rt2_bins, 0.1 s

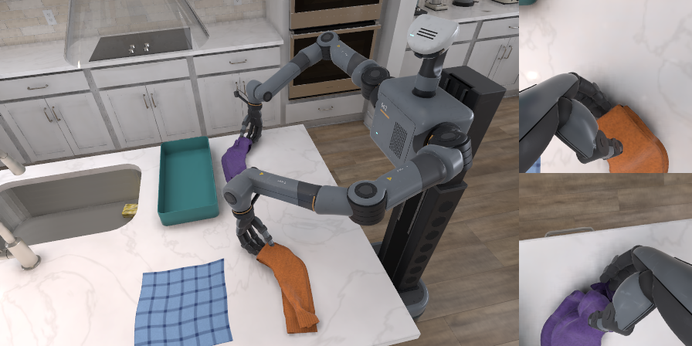R 566 -425 44, 55 51 -66, -48 -46 -75, 48, tips 17 14 124, 26 79 124, 6 77 124, -15 78 121. L 609 177 39, -49 57 -66, -43 50 75, 48, tips 17 -13 123, 26 -78 124, 6 -77 124, -15 -77 121. Base. Camera 714 810 899, -12 -74 -66, -98 20 -5

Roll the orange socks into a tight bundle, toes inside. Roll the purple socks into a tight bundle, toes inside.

0 128 128 133 123 134 128 120 128 128 128 128 128 128 128 127 128 128 128 128 128 127 132 122 123 128 117 128 127 128 128 128 128 128 129 128 128 128 128 128 128 128
